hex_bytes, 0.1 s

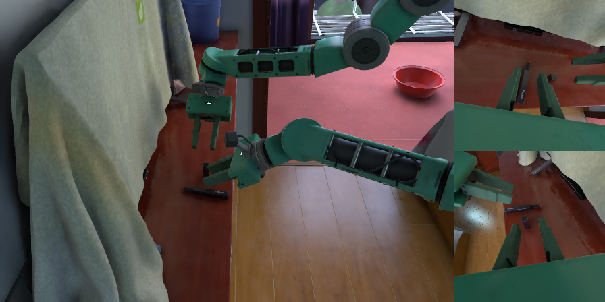R -80 601 777, -14 51 -85, -99 -4 14, 34. L -65 603 676, -81 55 21, 22 -5 98, 31. Base. Camera 664, -2 62 79, 100 4 0

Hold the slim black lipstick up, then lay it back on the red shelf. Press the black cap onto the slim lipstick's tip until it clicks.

7F37FF8108457E0809AC27F380B8158127EB833B31800800800
